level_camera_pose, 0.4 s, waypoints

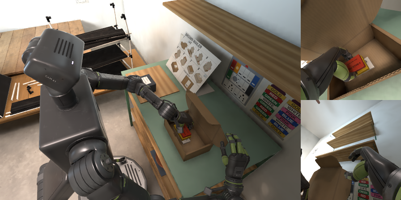R 301 607 330, -1 2 100, 18 -98 3, 47, tips 15 17 124, 24 79 125, 6 77 125, -10 40 66, -21 39 59. L 177 782 495, 2 100 0, -93 2 -36, 43, tips 15 -18 124, 24 -76 125, 7 -76 125, -10 -43 56, -22 -42 51. Base. Camera 1611, -1 74 68, 100 1 0
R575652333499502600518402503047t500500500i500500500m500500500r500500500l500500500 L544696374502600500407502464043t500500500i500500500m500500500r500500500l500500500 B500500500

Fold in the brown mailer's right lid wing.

R587659324500502600577436501046i500499500 L544697374502600501407502464028t503472493i499516496m499512497
